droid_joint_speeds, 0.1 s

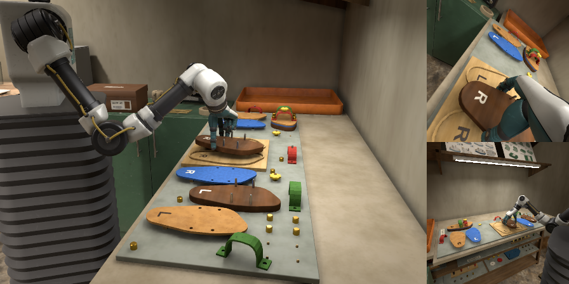R joints 27 13 103 44 -101 -39, 511 -201 61, 0 1 -100, 57 82 1, 86, tips 15 -3 125, 24 96 126, 6 100 125, -10 42 56, -22 42 51. Torso joints 349. Base. Camera 236 -1242 429, 23 92 -33, 97 -24 -1

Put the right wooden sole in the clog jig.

[0.00, -0.01, 0.00, -0.01, -0.01, 0.00, 0.26, 0.000, 0.000, 0.000, 0.000, 0.000, 0.000, 0.000, 0.000, 0.000, 0.000, 0.000, 0.000, 0.000, 0.000, 0.000, 0.000, 0.000, 0.000, 0.00]
